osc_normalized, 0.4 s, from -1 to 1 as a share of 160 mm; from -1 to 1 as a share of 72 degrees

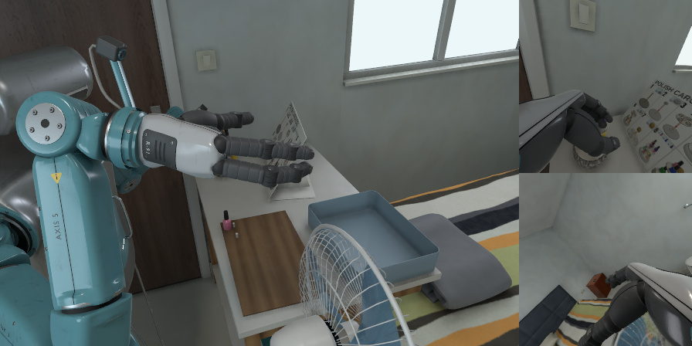R 520 -299 641, 86 48 -18, 48 -87 -6, 96, tips 15 -12 123, 21 106 124, 4 106 125. L 364 661 244, 73 15 -67, 16 -99 -4, 28, tips 15 -25 125, 24 -68 125, 6 -68 125. Base. Camera 507 -663 805, 0 87 -50, 100 -3 -5

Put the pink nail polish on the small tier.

[0.000, 0.000, 0.000, 0.000, 0.000, 0.000, -1.00, 0.000, 0.000, 0.000, 0.000, 0.000, 0.000, 0.000, 0.000, 0.000, 0.136, -0.525, -0.208, 0.000, -0.012, 0.101, 0.42, 0.000, 0.000, 0.000, 0.000, 0.000, 0.000, 0.000, 0.000, 0.000, 0.000, 0.000, 0.000]
